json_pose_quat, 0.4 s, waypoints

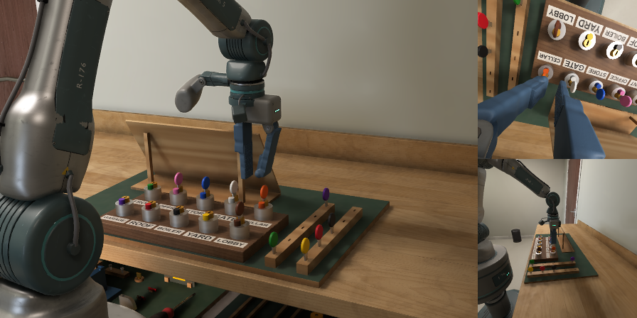R 499 128 122, 0 2 -100, -34 94 2, 18. Camera -228 -723 498, 61 74 -30, 76 -65 -5
{"arm": {"position": [0.499, 0.128, 0.122], "rotation": [0.000, -0.174, 0.985, 0.009], "gripper": 0.018}}

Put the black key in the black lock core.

{"arm": {"position": [0.549, -0.028, 0.108], "rotation": [-0.003, -0.174, 0.985, 0.001]}}
